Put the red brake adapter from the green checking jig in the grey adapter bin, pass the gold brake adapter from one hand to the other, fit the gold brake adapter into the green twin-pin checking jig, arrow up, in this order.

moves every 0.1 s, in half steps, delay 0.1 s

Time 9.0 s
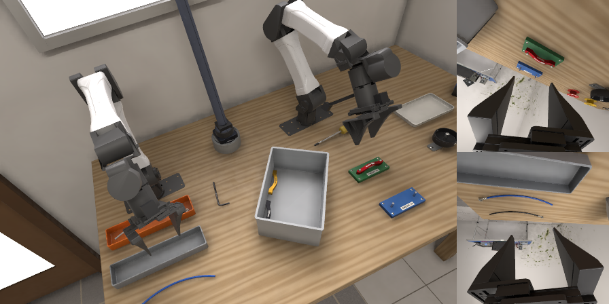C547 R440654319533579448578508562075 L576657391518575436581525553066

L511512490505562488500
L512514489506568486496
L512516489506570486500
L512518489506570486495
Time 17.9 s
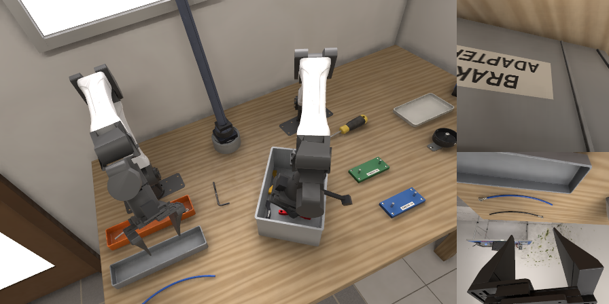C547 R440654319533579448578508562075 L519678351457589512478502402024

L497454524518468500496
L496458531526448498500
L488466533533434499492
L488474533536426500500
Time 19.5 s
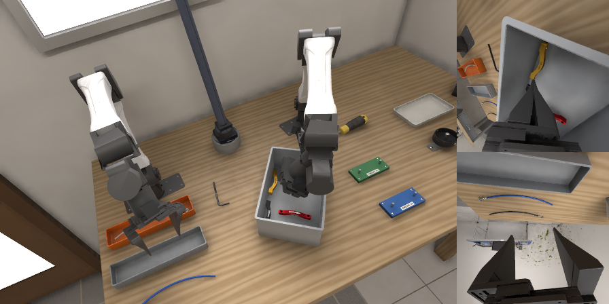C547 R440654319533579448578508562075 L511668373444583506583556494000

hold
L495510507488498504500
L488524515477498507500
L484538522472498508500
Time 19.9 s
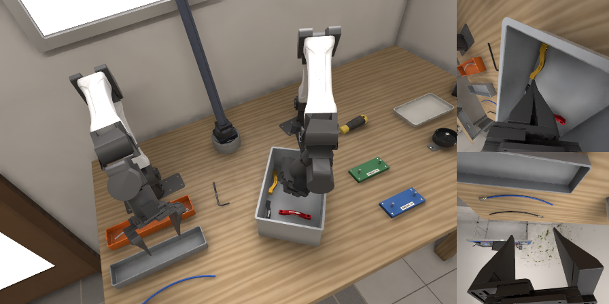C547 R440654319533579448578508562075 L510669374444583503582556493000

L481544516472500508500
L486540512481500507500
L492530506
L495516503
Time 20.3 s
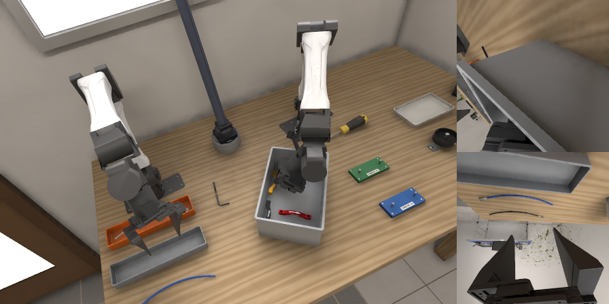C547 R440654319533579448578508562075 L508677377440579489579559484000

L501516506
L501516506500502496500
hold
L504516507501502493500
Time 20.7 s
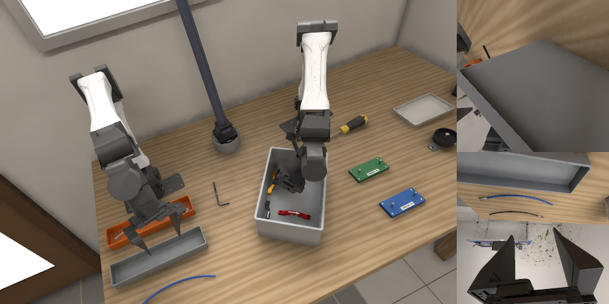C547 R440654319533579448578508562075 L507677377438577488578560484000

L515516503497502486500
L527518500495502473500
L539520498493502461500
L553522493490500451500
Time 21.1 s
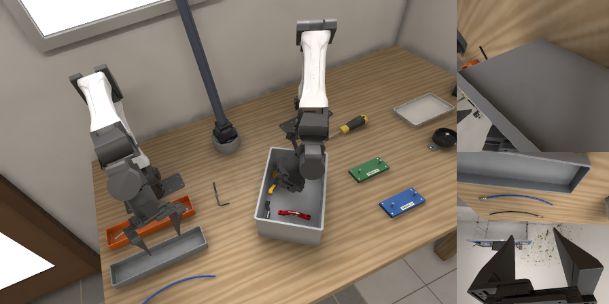C547 R440654319533579448578508562075 L508678376444581486582554481000

L563522492489498447500
L566522493490498446500
L563520495492498450500
L555516497496500457500
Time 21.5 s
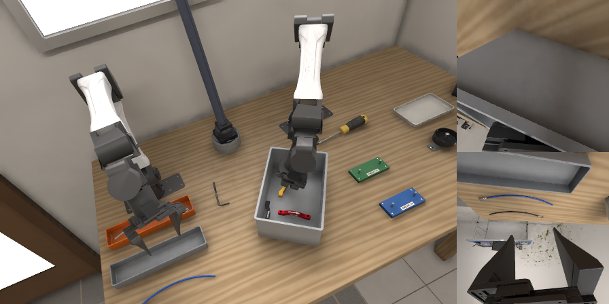C547 R440654319533579448578508562075 L516678373467592477593528478000

L540502504500500469500
L524484508
L508468507
L498458501
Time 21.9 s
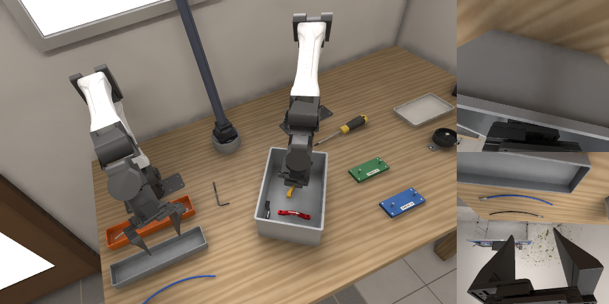C547 R440654319533579448578508562075 L521677374482596477597513479000

L496468497
hold
L499494498
hold
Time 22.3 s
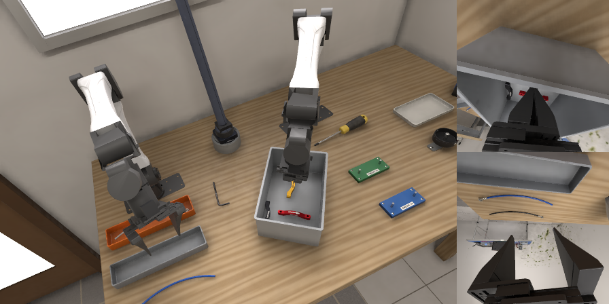C547 R440654319533579448578508562075 L521673374482596477597512478000

R503500501500500500496 L499494498
R515498503504502498500 L500480500
R532498510507504496496 L504462500498498501500
R558494520512508496500 L515436499493488504500
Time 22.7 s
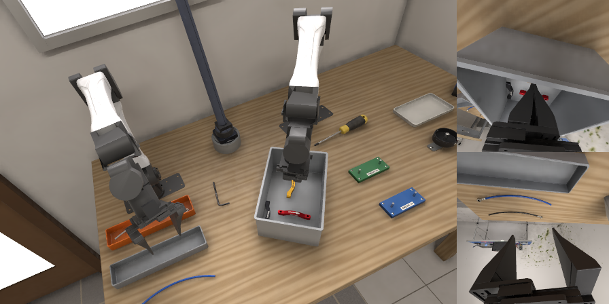C547 R442654319533579449579507562067 L521671374482596477597512478000

R579492531518512495496 L528418501488478508500
R593490540522516495500 L554416513485468515500
R594494546526520498496 L575426524484462517510
R595494552527522500500 L588436531482460518500
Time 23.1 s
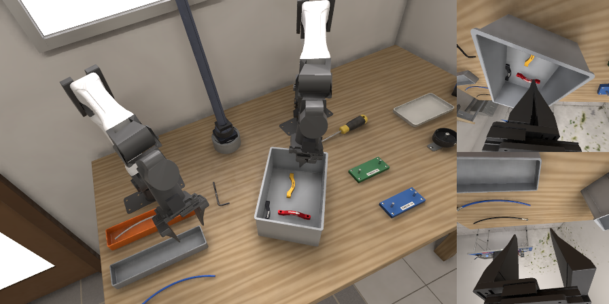C547 R458653326532584457583497555059 L529656375481592466598518492000

R596494554530524501496 L588444536482460518516
R596494554530524501500 L583452543484462517500
R596496554530526501495 L575456545484464517512
R596496556530526501500 L555466537487470514500
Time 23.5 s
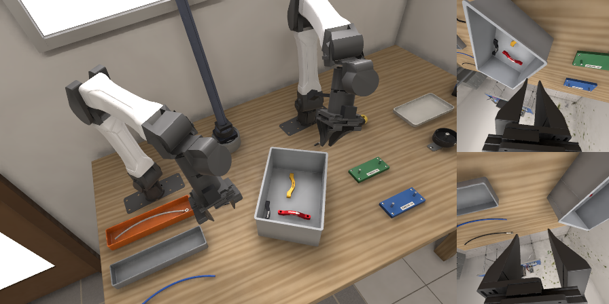C547 R476651336526592470591487540050 L546645382482585450594529516031

R601494556530526502496 L537476528490478512500
R600494554530524501500 L520488517495488507500
R598498555531524500496
R597506558533526503500 L500500504
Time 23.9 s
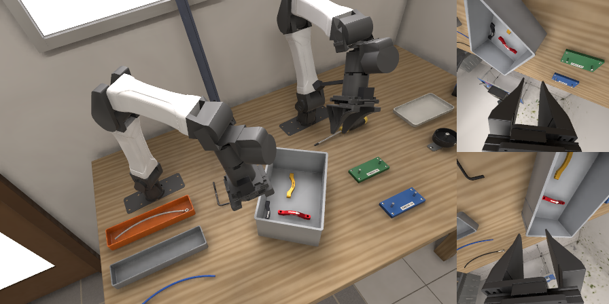C547 R496650347522596485596481520042 L553641386484580443589537526032

R597518558532530506496
R588540556531532511500
R575560554529534517496
R559578544525534518500
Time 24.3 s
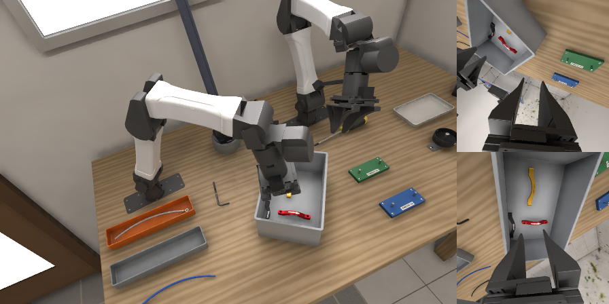C547 R514654357516599501599484495034 L553641386484580443589537526032

R542582534521530519496
R526570525515522517500
R519550515511516512500
R511528508
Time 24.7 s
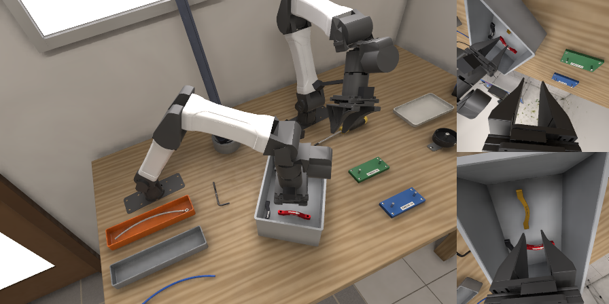C547 R521669363505599512597498476030 L553641386484580443589537526032

hold
hold
hold
R492510502502502504500
R483516502505502504500
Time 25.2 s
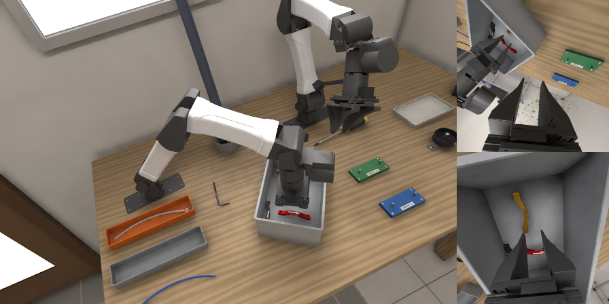C547 R522671363504599513596500473030 L553641386484580443589537526032

R472524503505502506500
R472526499505502506500
R482524496
R495522496
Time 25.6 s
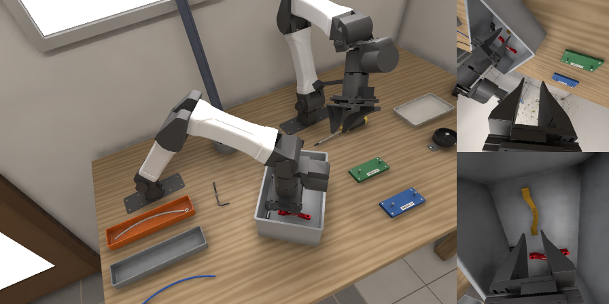C547 R516676364499599516596506472030 L553641386484580443589537526032

R500520500
R500516500
R499510498
hold
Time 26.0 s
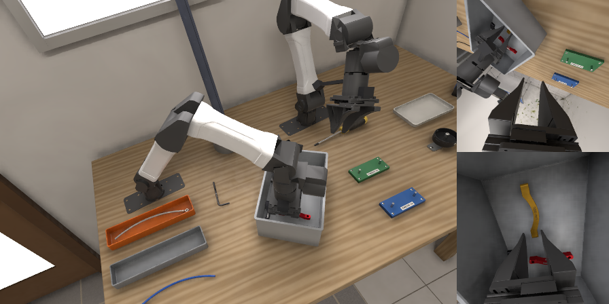C547 R516680363500599516596505472030 L553641386484580443589537526032

hold
R500502500502500499470
hold
R498504501
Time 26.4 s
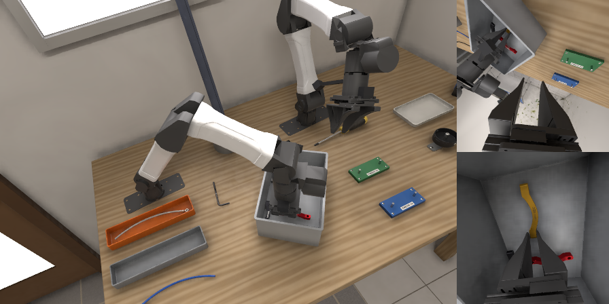C547 R517680363500599516596504472012 L553641386484580443589537526032

R498502501501500502500
hold
hold
hold
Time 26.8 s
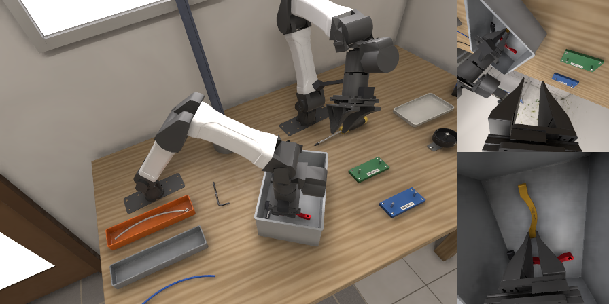C547 R516680364500599517596505472011 L553641386484580443589537526032

R500494500
R500482500
R499468498
R500458500
R501458502
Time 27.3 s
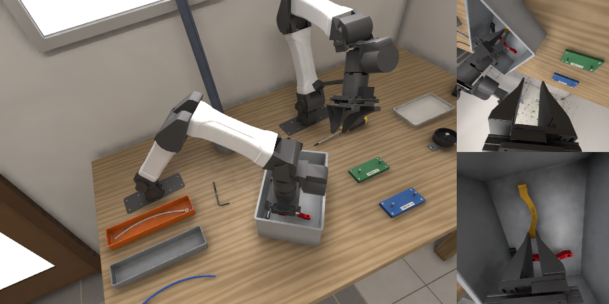C547 R516677364499599517596506472011 L553641386484580443589537526032

R502464499
R502476499
hold
hold
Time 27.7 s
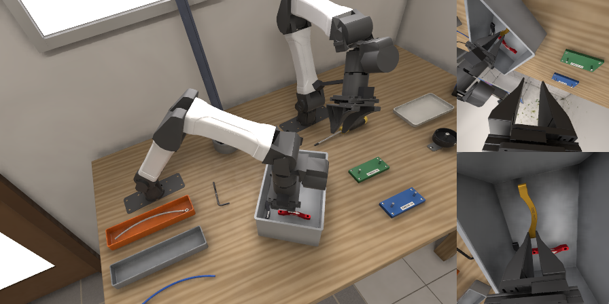C547 R516672364499599517596506472011 L553641386484580443589537526032

R504476498498498492500 L486488498499506507500
R504458495497496486500 L469474496497512513500
R502440495494492471500 L445454490494520523500
R500428491490490458500 L426438487491530531500
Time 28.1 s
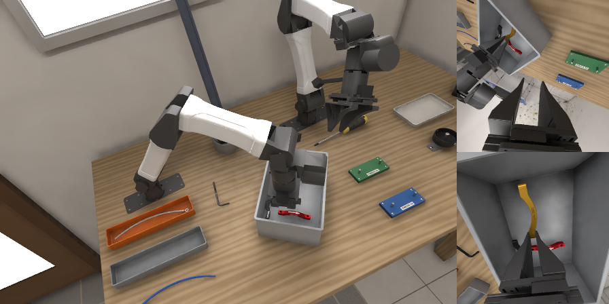C547 R516668363505599516597500474011 L549638386477579443588542521032

R499418489488488450500 L417430484490534537500
R503412489487486444500 L418428486490534537500
R503412489487484444500 L434440489492528529500
R502414490488484446500 L455458492494518519500
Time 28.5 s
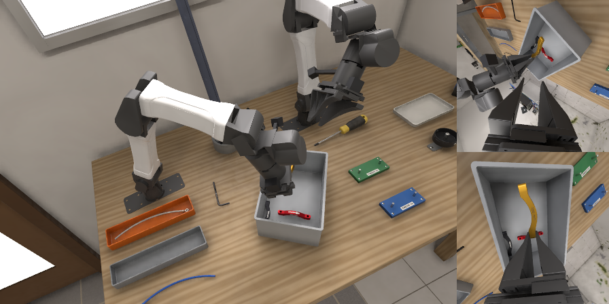C547 R517652361537592509592464484011 L534624383447566447578563499032

R503416492489486447500 L475478495497510511500
R501420493488486450500
R500434496490488458500
R501454497492492472500 L499496498
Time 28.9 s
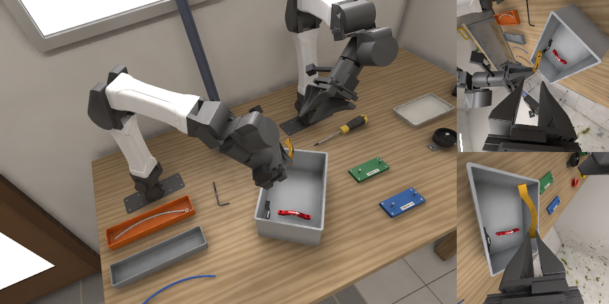C547 R517637359566575507575434496011 L530621382440561449574567493032

R499474498497496486500
hold
hold
hold
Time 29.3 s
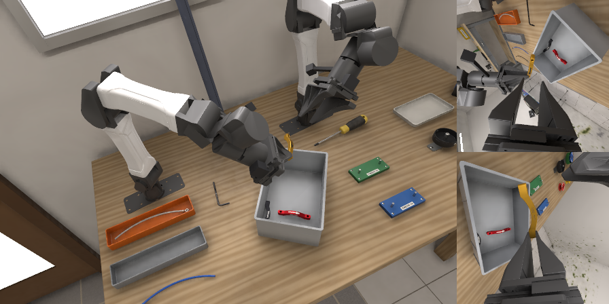C547 R517633359572570507570428499011 L530621382440561449574567493032

L490508494501500502497
L480520488502500504500
L468534483503500505500
L464542478502498504500
L467536479501498502500
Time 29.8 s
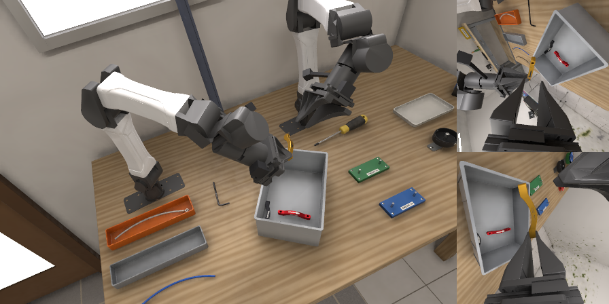C547 R517633359571570507570428499011 L526624380438561450572569494029

L476526483
L486514491500500500500
hold
hold
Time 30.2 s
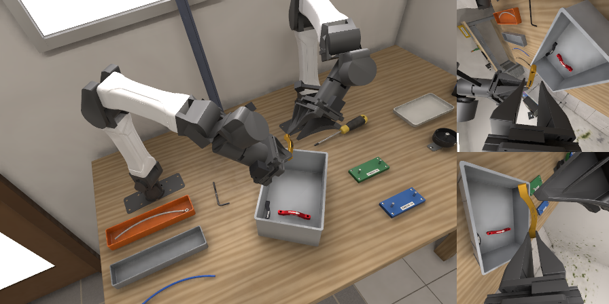C547 R517633359571570507570428499011 L521629377438560449572570495029

hold
L492510493502500504497
L486516489502500508471
L486514491
hold
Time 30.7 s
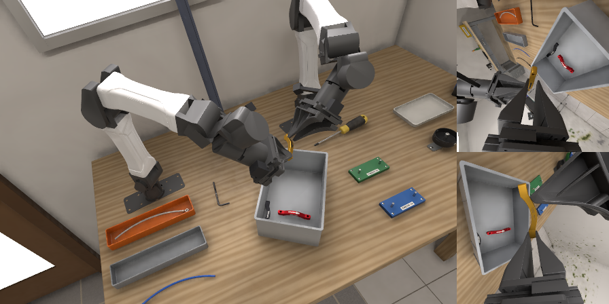C547 R517633358571570507570429499011 L520630376436558450570572494009

hold
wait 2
L499506498502500499526
hold
hold
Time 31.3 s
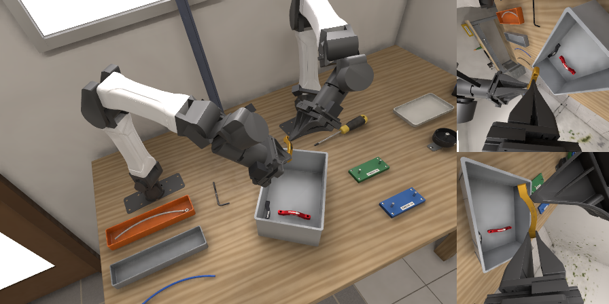C547 R517634358571571506571429500011 L519631375436558449569572495006

hold
L493508499
L488516499
L489518501
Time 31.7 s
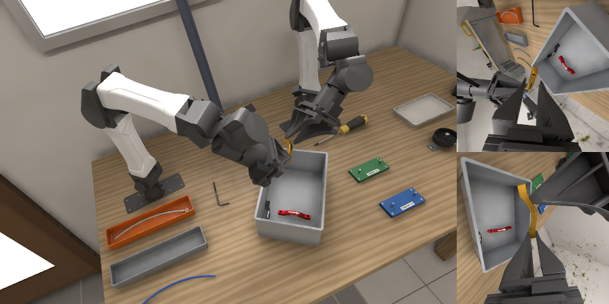C547 R517634358571571506571429500011 L519631375436558449569572495026

L494510501
hold
hold
hold
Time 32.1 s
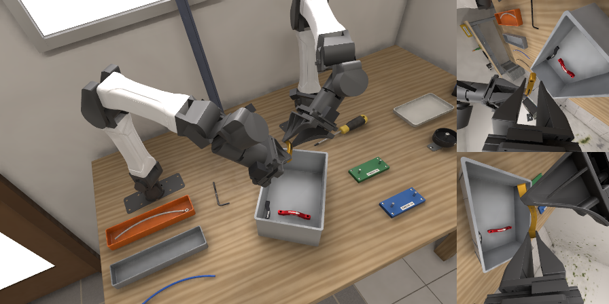C547 R517634358571571506571429500011 L518634375436558450569572496026

L498496501
L498492501500500500474
hold
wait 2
L500498500500500500500
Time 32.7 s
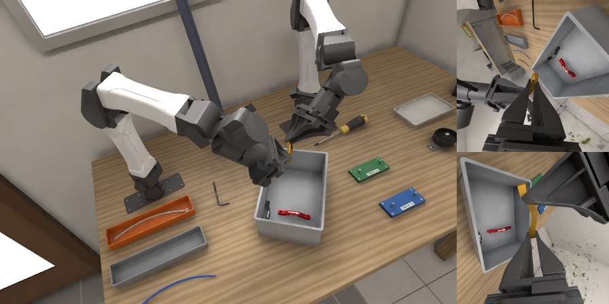C547 R517633358571570506571429500011 L518633375436558450569572495010

hold
hold
R503490505502498495514
L499498498
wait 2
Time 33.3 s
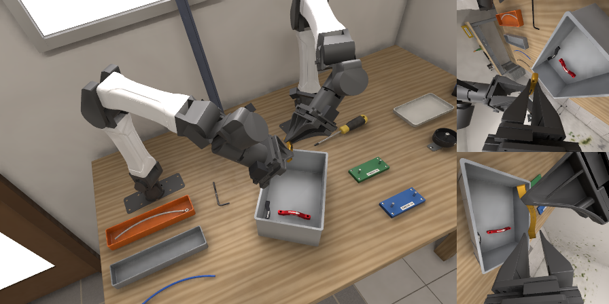C547 R517633358571570507570428500025 L517633375436558450569572495010

R502492504501500497500
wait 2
R491484500
R478474500
R463462503
R454454502 L502498499500500500500
